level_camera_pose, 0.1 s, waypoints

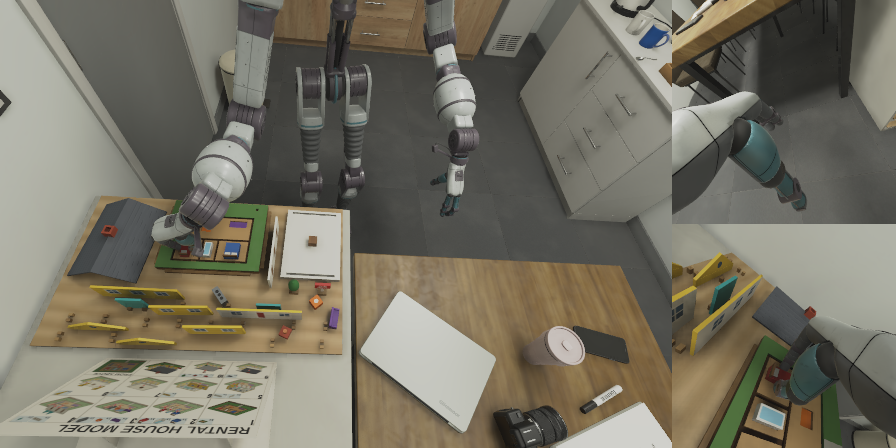R -365 856 423, 0 100 10, -100 -1 7, 8, tips 21 37 153, 23 77 155, 9 55 79. L 512 1040 778, -11 99 12, -23 -15 96, 119, tips 22 14 152, 30 -130 154, 6 -130 154. Base. Camera 1661, 7 85 52, 100 -8 0
R409714356500600510400499507008t500500500i500500500m500500500 L628760445489599512477485596119t500500500i500500500m500500500 B500500500

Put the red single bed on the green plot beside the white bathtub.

R409715356500600501400500507000t501509498i501492497m500499500 L628760444488599511478486597119
